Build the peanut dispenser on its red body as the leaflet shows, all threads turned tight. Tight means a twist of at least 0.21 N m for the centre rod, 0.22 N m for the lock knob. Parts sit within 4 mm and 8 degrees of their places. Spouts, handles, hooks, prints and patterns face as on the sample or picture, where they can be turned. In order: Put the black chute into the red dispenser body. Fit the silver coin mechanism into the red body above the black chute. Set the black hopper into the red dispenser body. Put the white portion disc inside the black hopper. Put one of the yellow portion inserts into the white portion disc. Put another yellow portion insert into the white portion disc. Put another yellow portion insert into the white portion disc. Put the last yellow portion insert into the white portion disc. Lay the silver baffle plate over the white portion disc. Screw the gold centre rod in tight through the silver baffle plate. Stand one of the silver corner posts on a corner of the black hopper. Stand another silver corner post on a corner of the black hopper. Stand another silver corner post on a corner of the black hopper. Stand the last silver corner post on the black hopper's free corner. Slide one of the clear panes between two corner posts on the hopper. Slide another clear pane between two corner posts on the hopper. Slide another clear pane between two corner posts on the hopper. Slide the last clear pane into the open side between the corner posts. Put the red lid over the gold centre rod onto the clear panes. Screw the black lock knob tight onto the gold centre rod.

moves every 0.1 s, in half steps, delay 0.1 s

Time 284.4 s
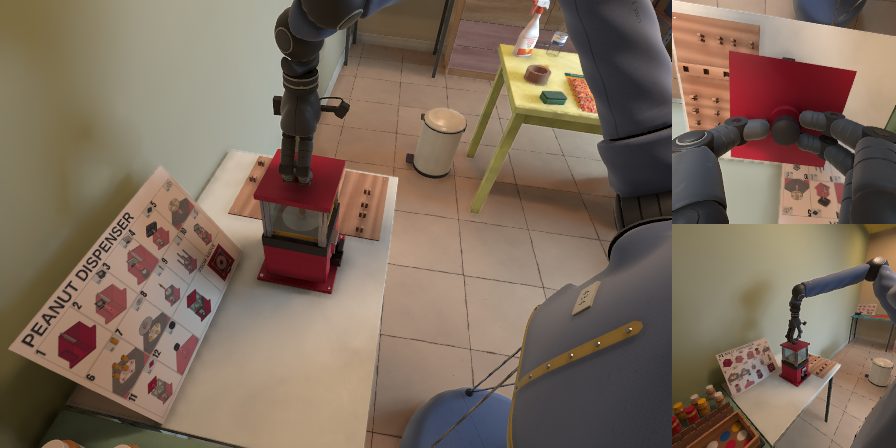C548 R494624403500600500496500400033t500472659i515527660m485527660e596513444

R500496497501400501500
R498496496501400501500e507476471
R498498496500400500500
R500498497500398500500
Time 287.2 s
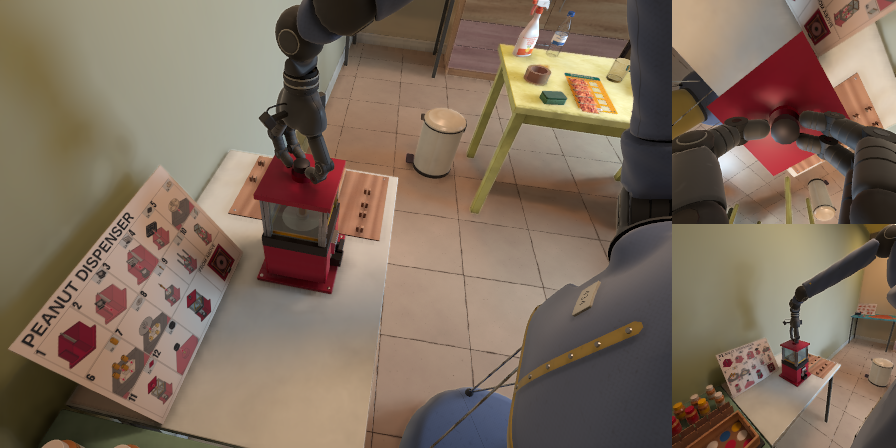C548 R494624402500600500437500578031t500472659i515527660m485526660e603491412

R501498499500536500500t500498500i500495500m500500499e489530557
R500498497500564500500i500495500m500501500e485546579
R500500497500588500500t500500499i500499499m500498499
R500500497500600500500t500504498i500498498m500496499
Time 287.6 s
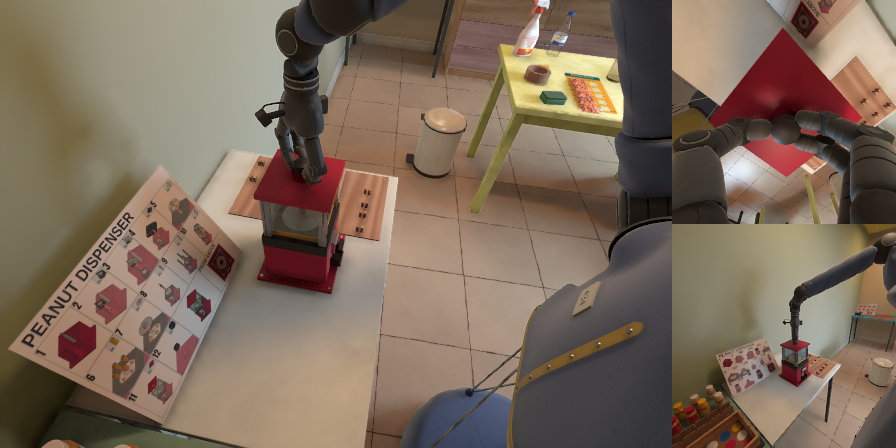C548 R494624402500600500461500592026t500474659i515522661m485524660e601497424

R503498494500604500500t500507497i500497498m500494498
R501496496501602499500i500496498m500495498
R501498499501604499500t500506498i500494498m500495499
R500498497500602500500e486526530
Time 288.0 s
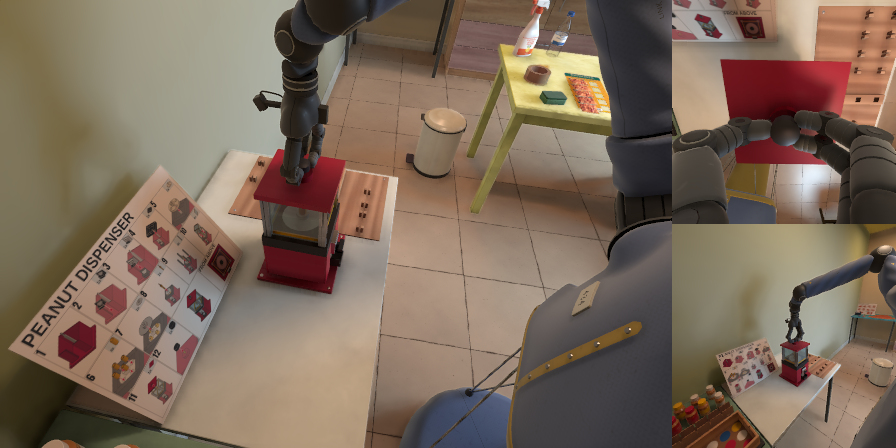C548 R494624402501600500535500594022t500476658i515521660m485521659e599504434

R501496499500602500500t500506498m500495499
R501498499500602500500
R501498499500604500500e486530530
R501498499500602500500
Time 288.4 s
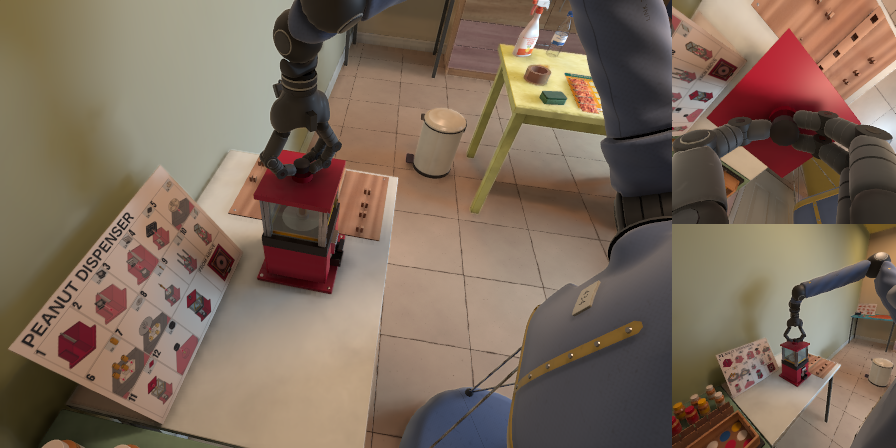C548 R494624402501600500590499543022t500476658i515520660m485520660e596510441

R501498499500602500500
R501498499500602500500e487528520
R501500499501598499500
R501498499501596499500
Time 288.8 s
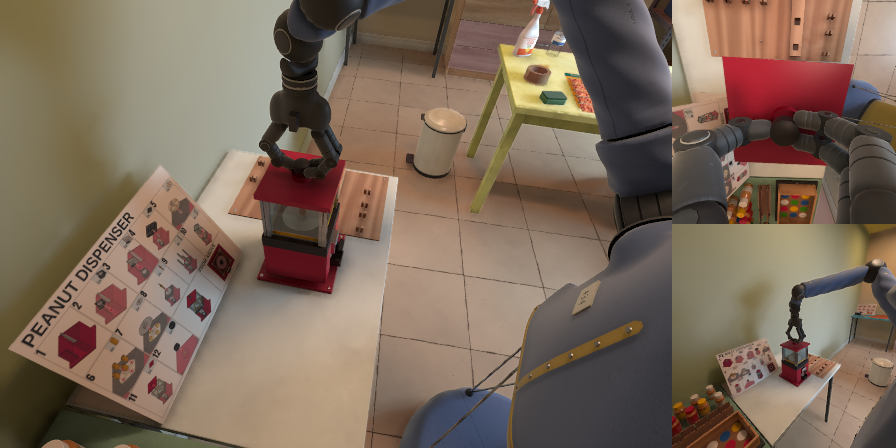C548 R494624402500600500595499469022t500476658i515520660m485520660e595516446

R501498499500598500500e488526522
R503500500500598500500
R504498498500598500500
R504498498501598499500e489524517
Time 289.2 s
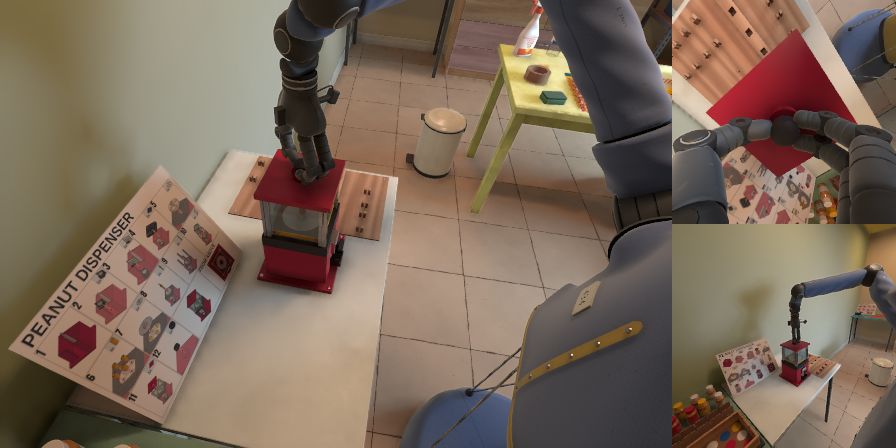C548 R494624402500600500550500414021t500476658i515520660m485520660e593521451

R504500498501596499500
R503500497500596500500e491522513
R504498498500596500500
R504498498501592501500
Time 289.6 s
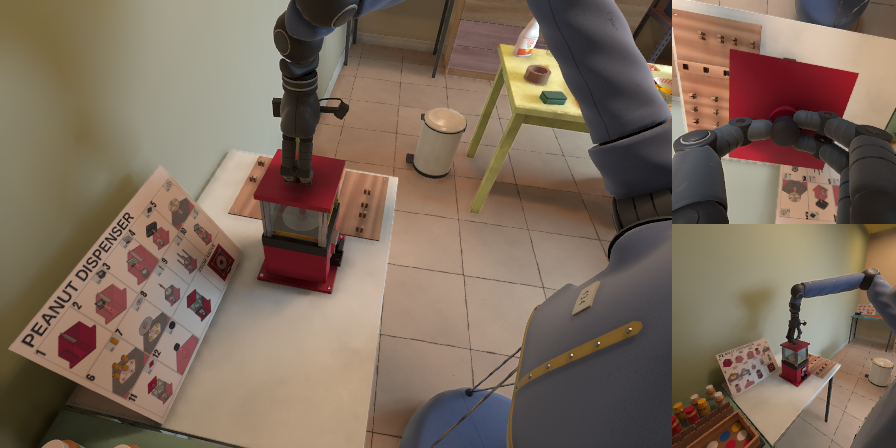C548 R494624403501600500480500402021t500476658i515520660m485520660e591525454

R503500497501590501500e499498499
R503498497500590500500e502488491
R504498496500590500500
R503500497500590500500m500494497e493518510
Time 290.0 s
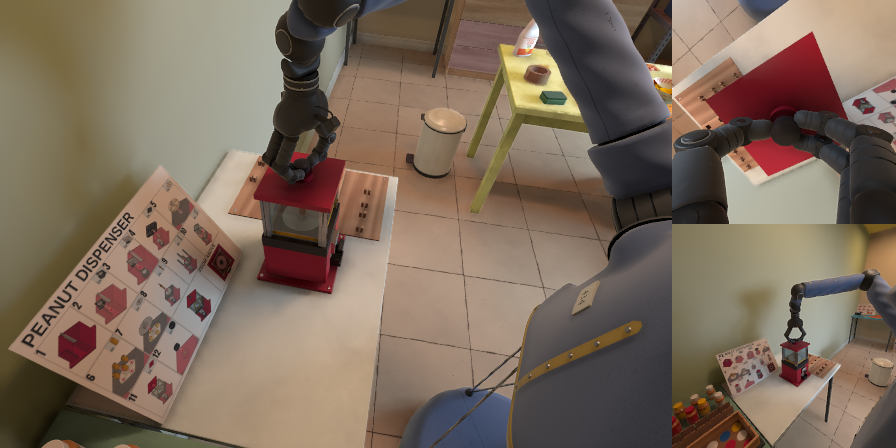C548 R494624402500600500423501436021t500477658i515521660m485521660e591526454

R503500497500590500500e501496496
R503498497500592500500e502490491
R503498497500596500500
R503498497500584500500e492516512
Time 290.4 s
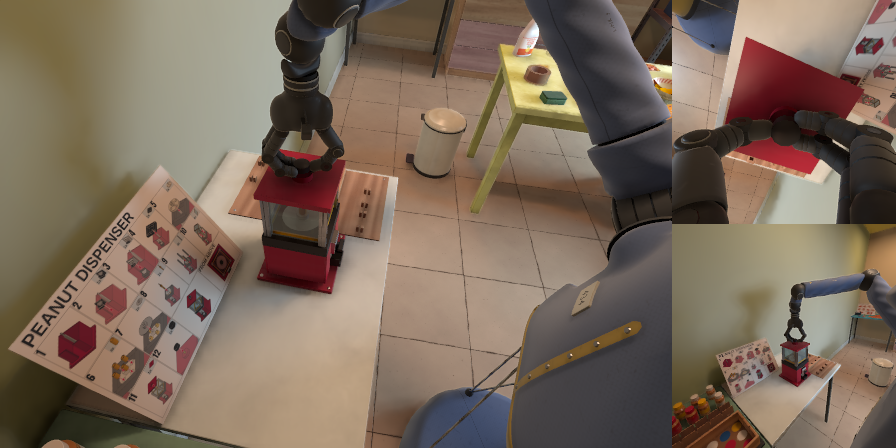C548 R494624402501600500400501499021t500477658i515521660m485521659e591526454

R503498497500548500500
hold
hold
Rm500495498e503494497
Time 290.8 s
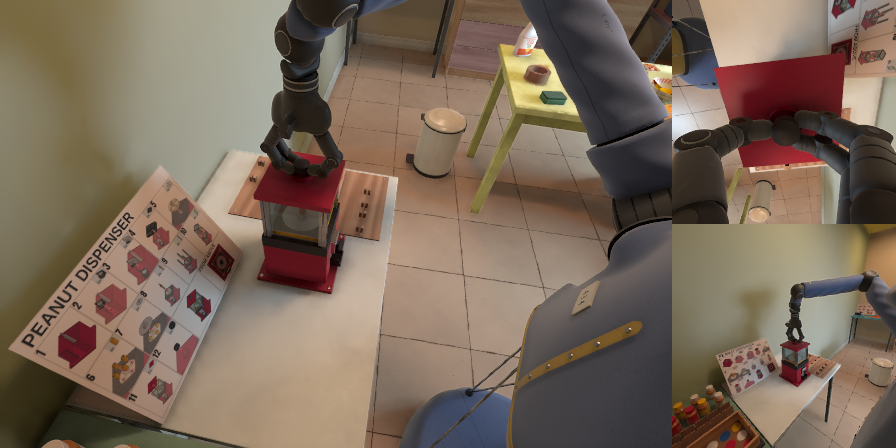C548 R494624402501600500407500538021t500477658i515521660m485520659e590527455

R503496497500494500500t500502499i500498499m500498499e508486491
R503496497500480500500t500499500i500501500m500501500e507488493
R501496499500464500500t500498500i500502500m500502500
R500496497499436501500t500497500i500502500m500503500
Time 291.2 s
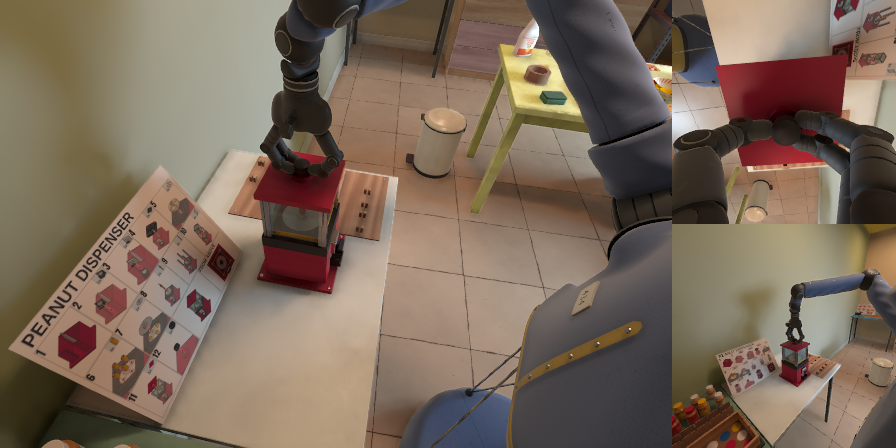C548 R494624402501600500405501532023t500476658i515522660m485521660e591525454

R500496497499412501500t500496500i500503500m500504500e509484490
R501496499501402501500t500496500
R501496496501402501500m500502500e508478483
R500498497500402500500t500499500
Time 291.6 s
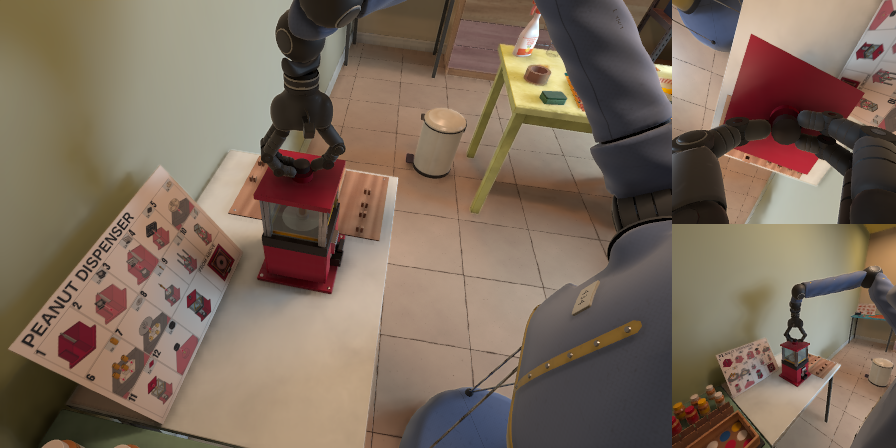C548 R494624402500600500403500476030t500472658i515525660m485525660e593522451

R500498500500404500500i500501500m500501500e505480483
R500498500500402500500m500501500
R500496497501402501500
R500496497501402501500m500501500e506480478
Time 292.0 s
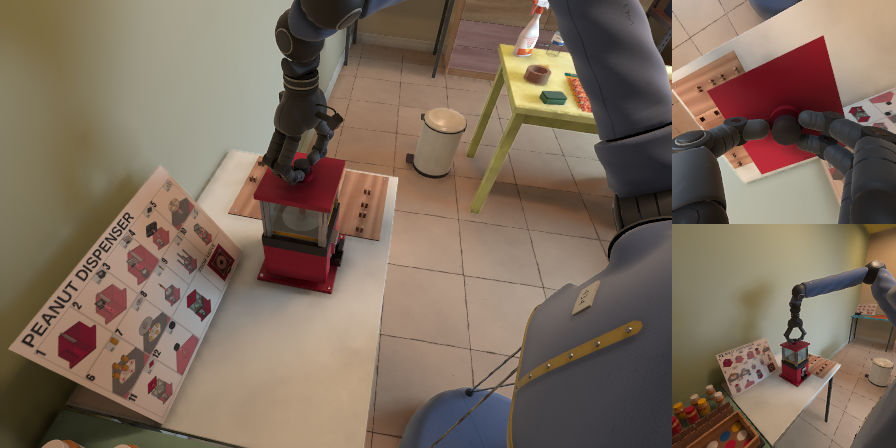C548 R494624403500600500444500417032t500471658i515526660m485526660e595516447

R500496497500402500500
R500496497500402500500e506476476
R498498496501400501500
R498496496501398501500
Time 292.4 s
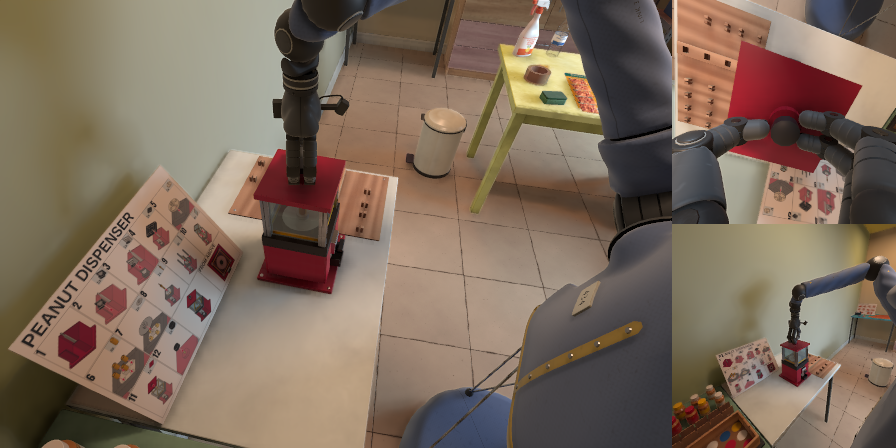C548 R494624403501600500514500401033t500471658i515527660m485527660e597511442

R500498497500398500500e506478470
R500496497500400500500
R501496496501398501500
R501496496501398501500e506476467
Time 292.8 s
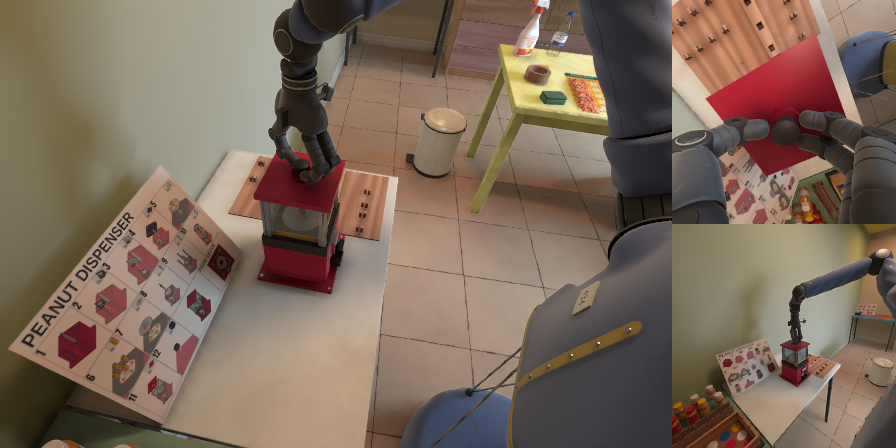C548 R494624403501600500578499438033t500471658i515527660m485527660e598506436

R501498496500396500500
R500496494500398500500e504476463
R500498497500398500500
R501496496501398501500
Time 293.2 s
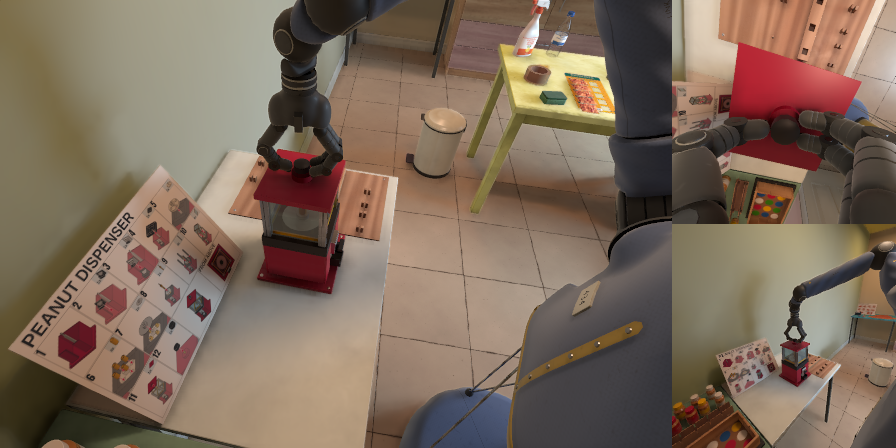C548 R493624402501600500600499510033t500471658i515527660m485527660e600500428

R501498496501396501500e505478462
R503496497500396500500
R503496494500396500500
R501496496500396500500e504480457
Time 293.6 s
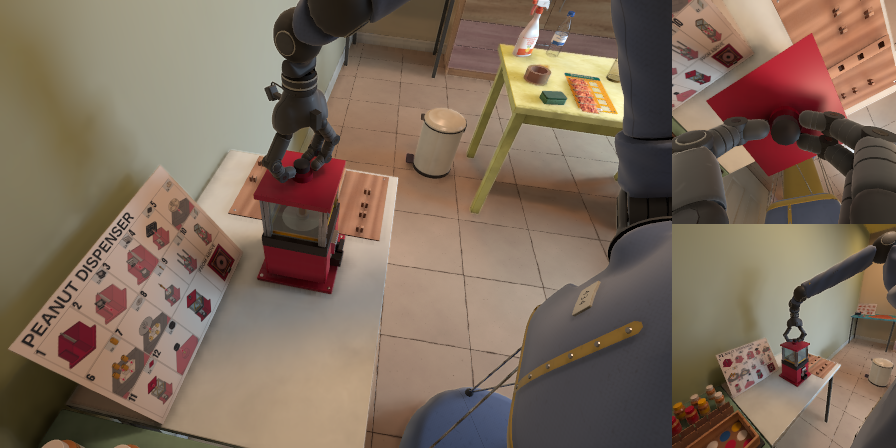C548 R494624402501600500557499582033t500471658i515527660m485527660e602494417

R503498497500398500500
R503498497500400500500e501494484
R503498497500402500500e499502507
R503498500500402500500e498504509
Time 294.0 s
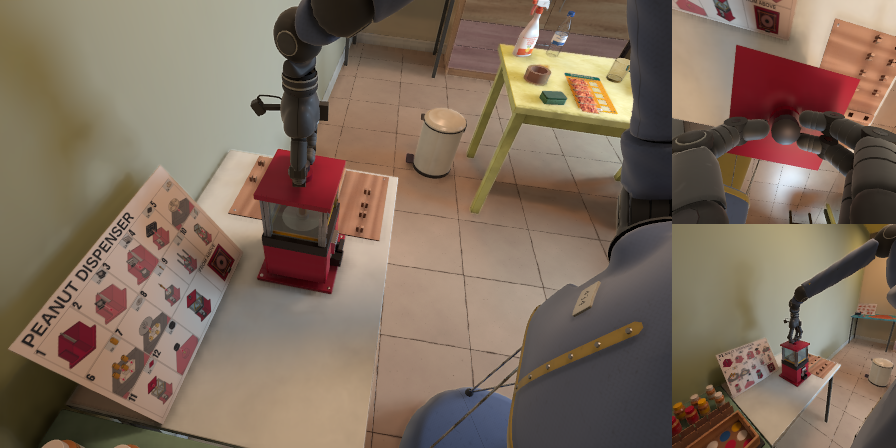C548 R494624402501600500494500600033t500471658i515527660m485527660e602491411

R501498499500408500500e497502506
R501498496500444500500
R501496496500480500500
hold
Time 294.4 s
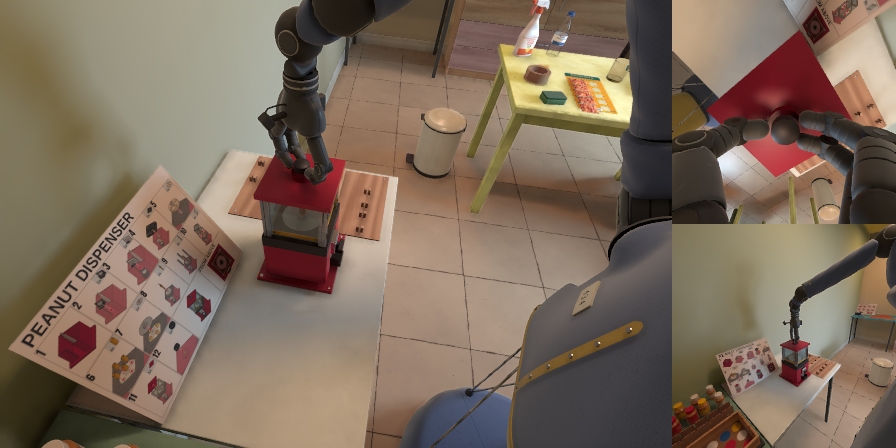C548 R494624402501600500437500578033t500471658i515527660m485527660e603491411

hold
R501500499500502500500t500505500i500495499m500496500e494510516
R503502497500506500500m500495500e493514526
R501500499500518500500t500505500i500495499e491520540
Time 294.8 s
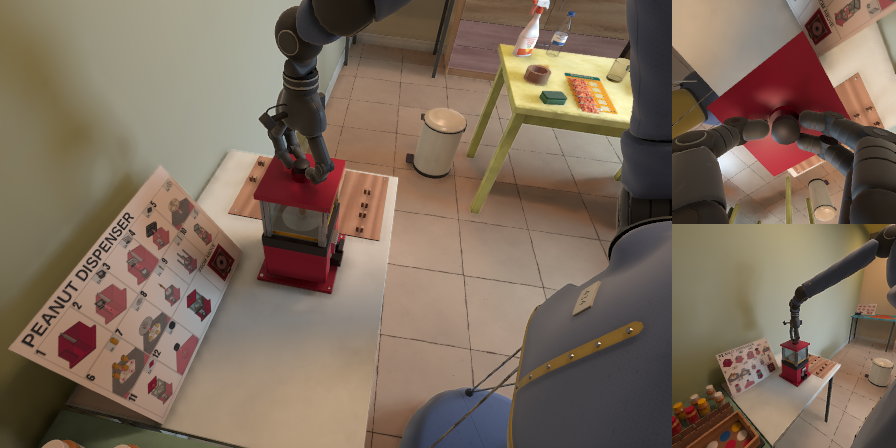C548 R494624402501600500437500578032t500472658i515526660m485526660e603491412

R500498497503536500500t500503500i500495500m500495500e489532557
R500498497501564499500t500498500i500500501m500499500e482548579
R500500497500590500500t500502498i500498499m500498499
R500500497500602500500t500506496i500495497m500495497
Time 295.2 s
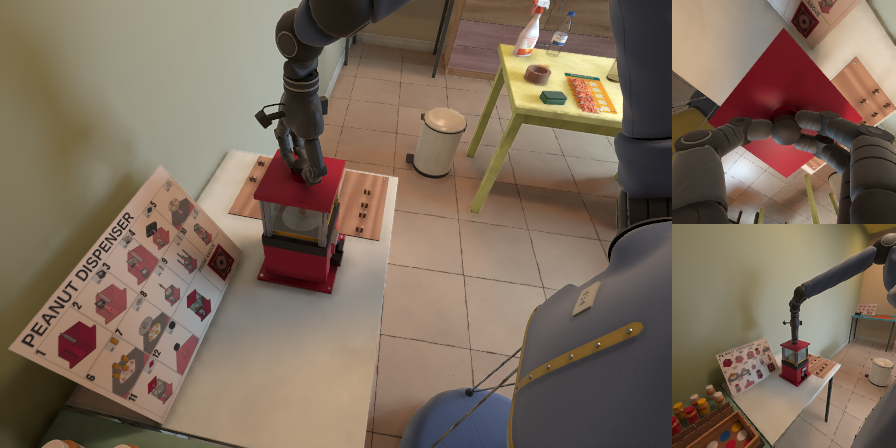C548 R494624402500600500461500592024t500475659i515522660m485522660e601498424

R501498496500602500500t500510495i500493496m500493496
R500496497500602500500m500494497
R500496497500602500500t500509496i500491497m500493498
R500496497500602500500e484526526
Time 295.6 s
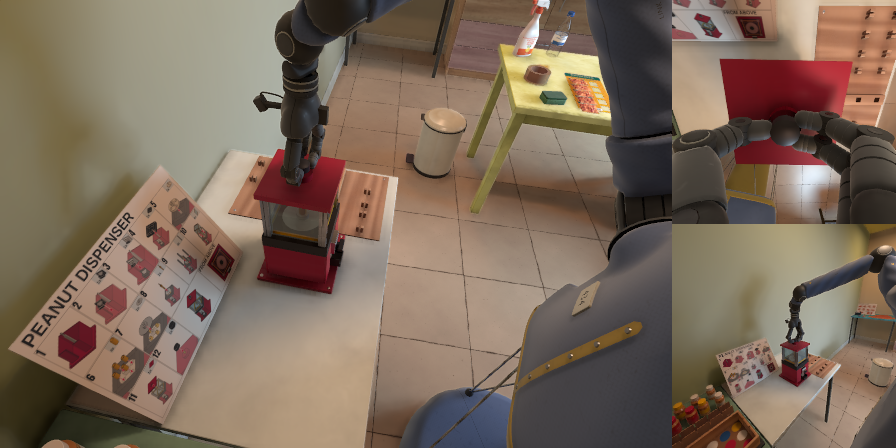C548 R494625402500600500543500590022t500476658i515521659m485520659e598506436

R501496499500604500500t500509496
R501496499500602500500t500510496
R501498499500602500500e484528526
R500496500500602500500
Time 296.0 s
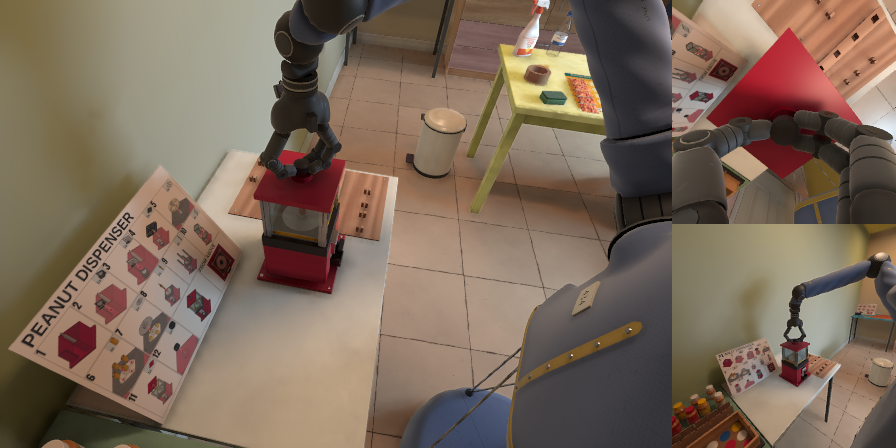C548 R494624402500600500590500544021t500476658i515521660m485519659e597510441

R501496499500602500500
R503498500500602500500e487528523
R503498500500600500500
R503496500500598500500
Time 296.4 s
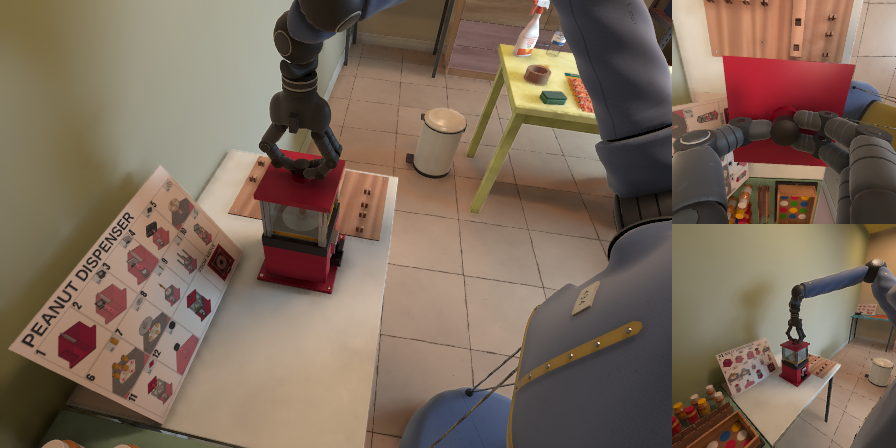C548 R494624402500600500595500470021t500476658i515520660m485519659e594516446

R503498500500596500500e488526519
R503498500500598500500
R504498498500598500500e489524517
R504498498500598500500
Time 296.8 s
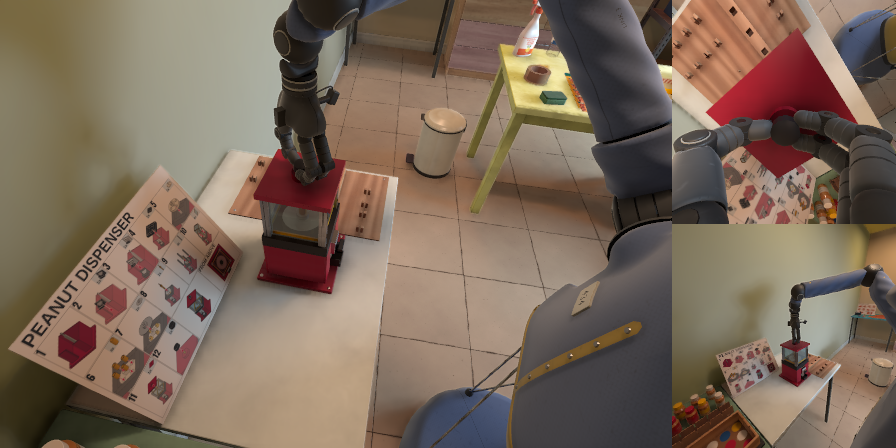C548 R494624403500600500551500414021t500477658i515521660m485520660e593521450

R504498498500598500500
R504498498500598500500e491522516
R504498498500596500500
R504498496500592500500
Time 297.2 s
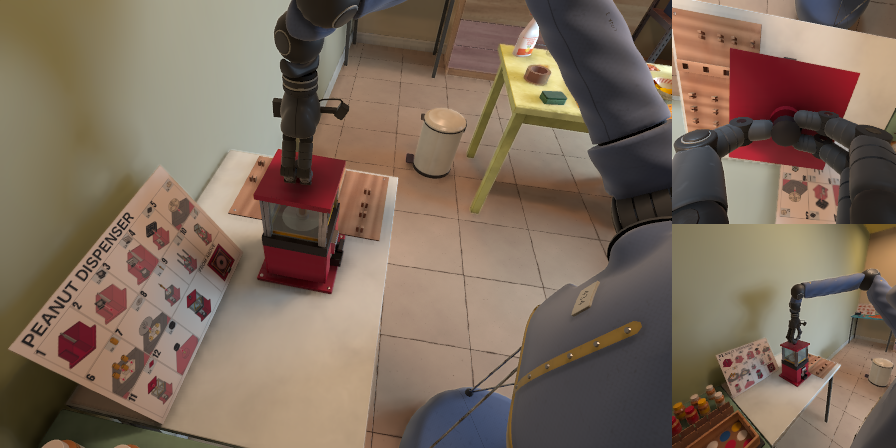C548 R494624403501600500480500402021t500477658i515521660m485521660e591525454

R503498497500584500500m500491496e497502500
R500498497500492500500e497502500
hold
hold
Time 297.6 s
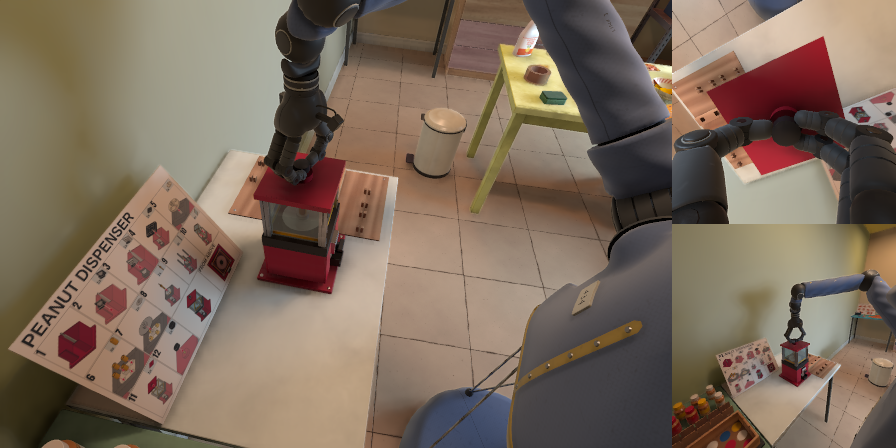C548 R494624403500600500444500417021t500477658i515521660m485521660e590527455

hold
hold
R503496497500510500500e504488493
R503496497500520500500i500490495e509476484
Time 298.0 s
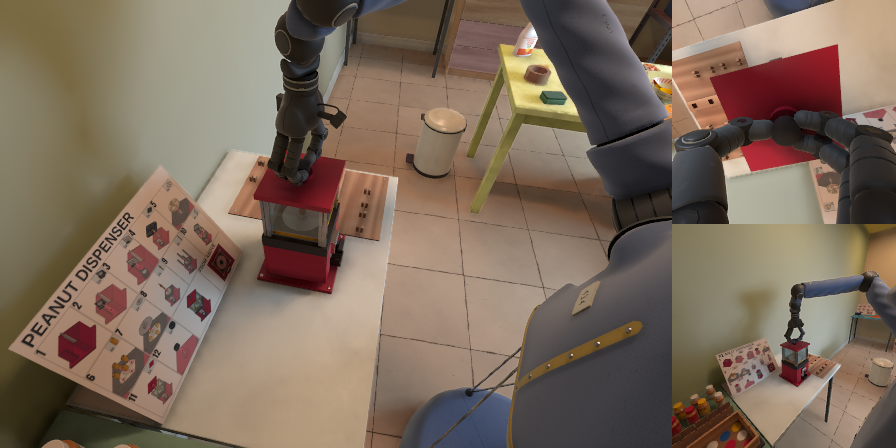C548 R494624403501600500450500413020t500478658i515521660m485520659e590528456

R503498497501522501500m500491496e509478484
R503496497501518501500e505486488
R501496499500510500500i500491496
hold
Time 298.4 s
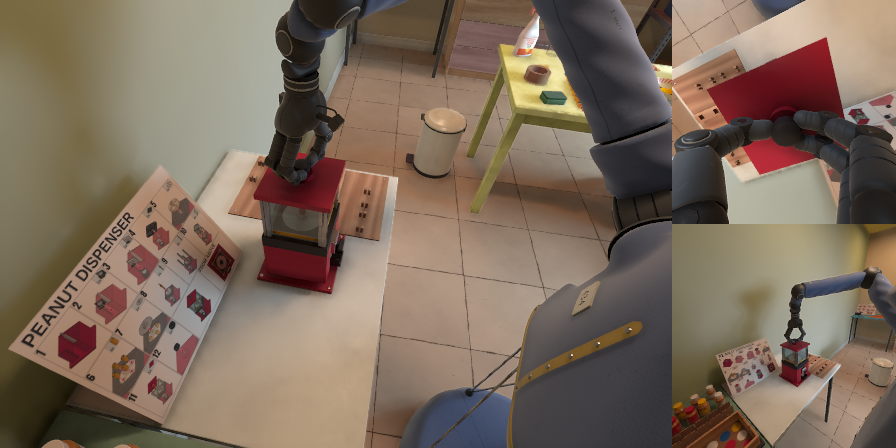C548 R494624403500600500438501421021t500477658i515520660m485521660e592523452

hold
R500496497500504500500t500505498i500495498m500495498e503494494
R500496497500506500500t500499500i500499500m500499500e505486488
R501494499t500499500i500501500m500501500e506484487
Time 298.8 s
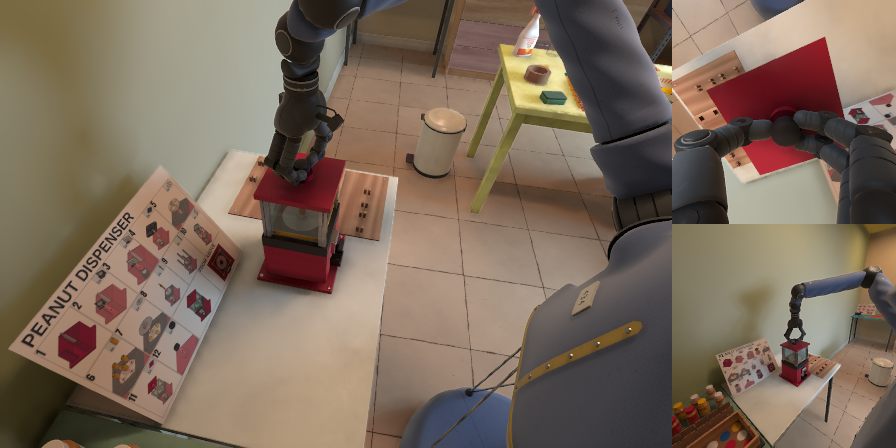C548 R494624403501600500438500422021t500477658i515521660m485521660e592522452

R500492497t500497500i500503500m500502500e507484490
R500478497t500497499i500504499m500503499e508484488
R500460497t500492501i500508499m500508499e512478484
R501436496t500487504i500516503m500515503e522454464
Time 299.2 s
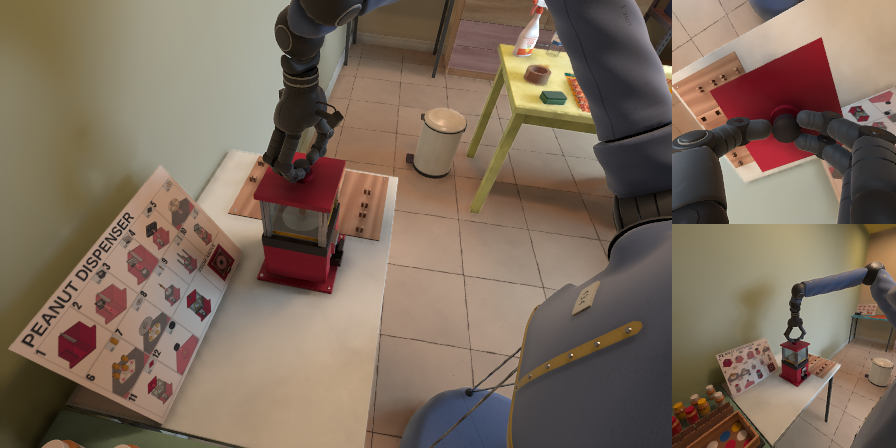C548 R494622403501600500437500423029t500473658i515525660m485525660e594518449

R501420496500498500500t500489504i500514504m500513504e527442452
R501416496i500508503m500507503e525454458
R501426499t500498501i500501501e517470467
R499444499
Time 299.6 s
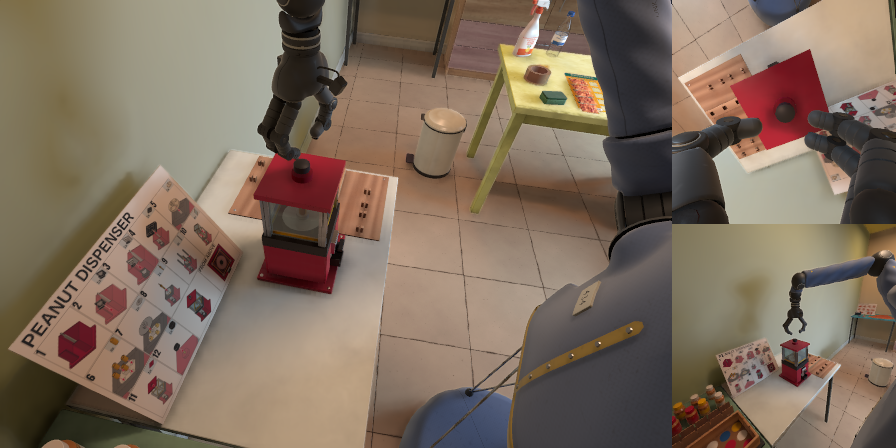C548 R494604403501600500437500422053t500461662i515538663m485537663e601506439

R500462497500498500500
R501482496
hold
hold
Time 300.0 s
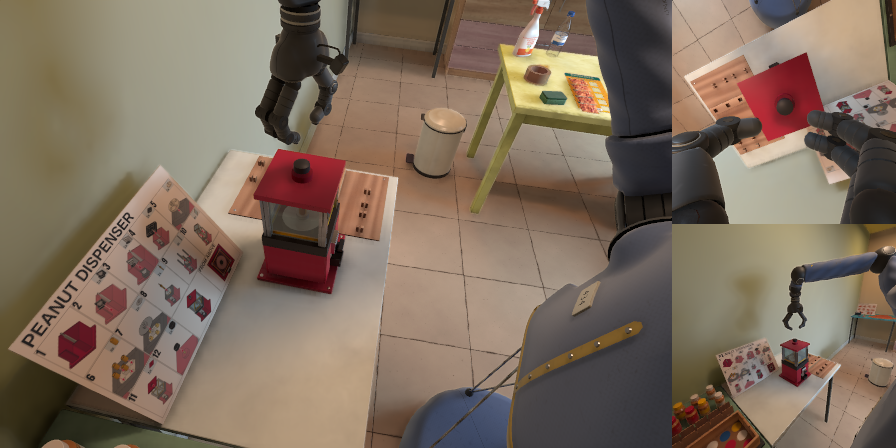C548 R494599402501600500438500422053t500462662i515537664m485537663e602504436

hold
hold
hold
hold
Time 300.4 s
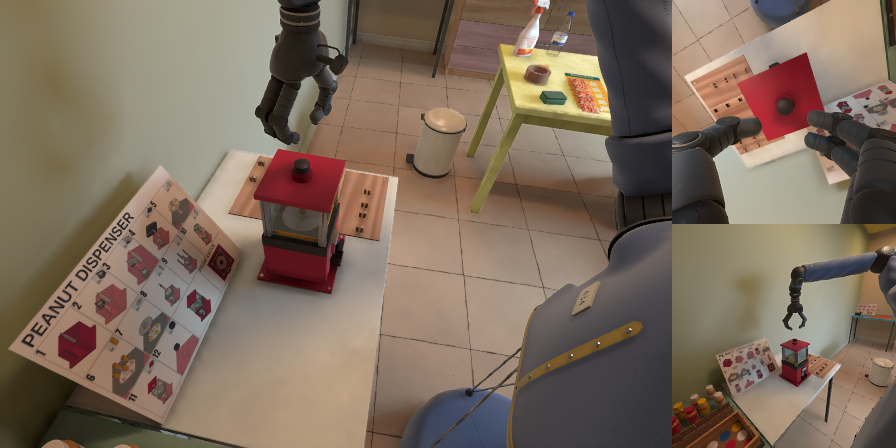C548 R494599402501600500438500422053t500462662i515537664m485537663e602504436

hold
hold
hold
hold
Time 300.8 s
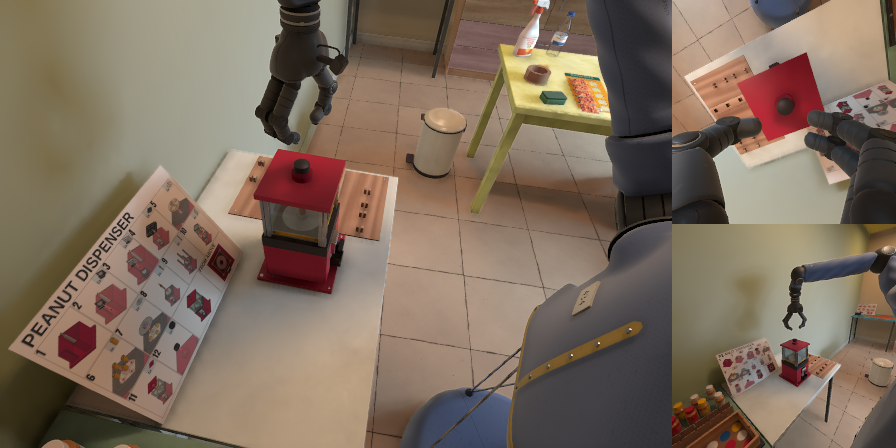C548 R494599402501600500438500422053t500462662i515537664m485537663e602504436

done
